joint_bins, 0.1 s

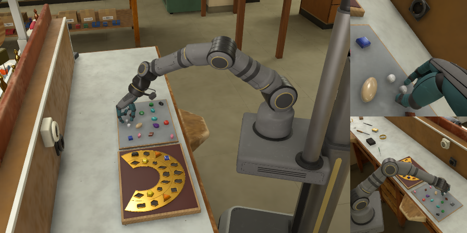R joints -20 46 -31 80 67 42 -76, 622 59 13, 0 0 -100, 84 55 0, 13, tips 13 21 105, 13 57 106, 6 36 62. Torso joints 532. Base. Camera 154 1106 808, 20 -79 -57, -97 -23 -3

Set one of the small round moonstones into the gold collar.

128 128 128 128 128 128 128 12 128 128 128 128 128 128 128 128 128 128 128 128 128
